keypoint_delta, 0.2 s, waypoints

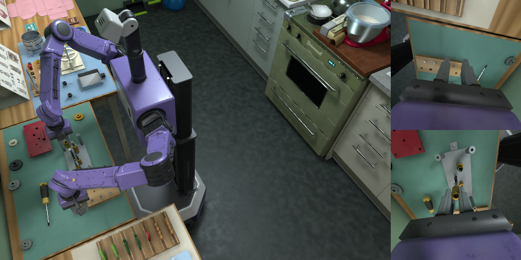R -556 1160 821, 0 100 0, 90 0 44, 18. L -429 1169 521, 1 100 0, -90 0 -44, 29. Base. Camera 1309, 1 79 61, 100 -1 0

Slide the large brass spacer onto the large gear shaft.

R499524503514499508484499492 L500500500 B500500500
